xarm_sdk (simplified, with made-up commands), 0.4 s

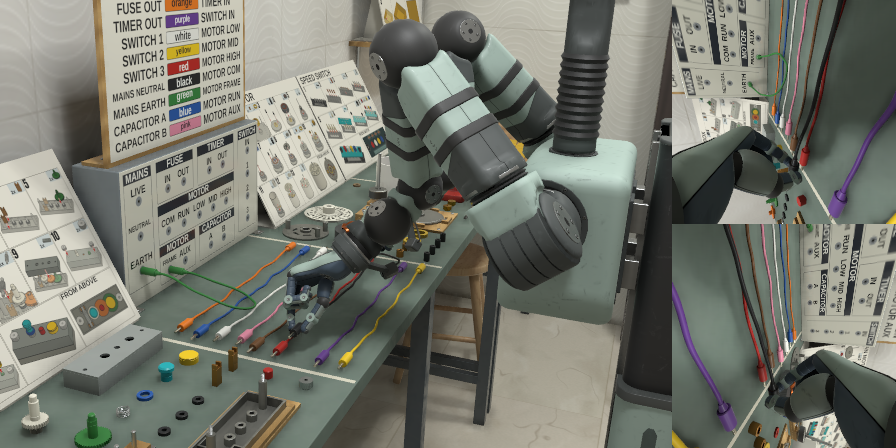R 393 -179 45, 1 -59 -81, 100 1 1, 2, tips 13 29 105, 13 48 106, 5 38 53, -9 36 47. L 394 203 44, 1 59 -81, -100 1 -1, 1, tips 12 -30 105, 14 -51 106, 5 -37 56, -9 -35 49. Base. Camera -43 1190 566, 34 -88 -32, -93 -37 3
right.set_servo_cartesian([393.3, -179.1, 44.8, 179.4, 36.4, 90.3])
right.set_gripper_position(17)
right.move_thumb(13.1, 28.8, 104.9)
right.move_index(13.2, 48.3, 105.9)
right.move_middle(5.2, 37.6, 53.2)
right.move_ring(-8.6, 35.8, 47.2)
left.set_servo_cartesian([394.3, 203.4, 44.1, -179.2, 36.2, -89.8])
left.set_gripper_position(13)
left.move_thumb(12.4, -29.8, 104.6)
left.move_index(13.6, -50.6, 106.1)
left.move_middle(5.5, -36.6, 56.0)
left.move_ring(-8.5, -35.5, 49.0)
base.move(0.0, 0.0, 0.0)

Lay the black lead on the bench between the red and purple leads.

right.set_servo_cartesian([384.5, -180.2, 15.4, 179.8, 36.4, 90.1])
right.set_gripper_position(0)
right.move_thumb(14.1, 35.8, 102.8)
right.move_index(14.2, 42.4, 103.9)
right.move_middle(5.7, 37.5, 53.4)
right.move_ring(-8.6, 35.8, 48.1)
left.set_servo_cartesian([386.4, 202.8, 14.5, -179.6, 36.1, -90.0])
left.set_gripper_position(0)
left.move_thumb(13.2, -35.9, 102.4)
left.move_index(14.3, -44.3, 103.7)
left.move_middle(5.4, -36.6, 56.2)
left.move_ring(-8.5, -35.5, 50.0)
base.move(-0.1, -0.1, 0.0)
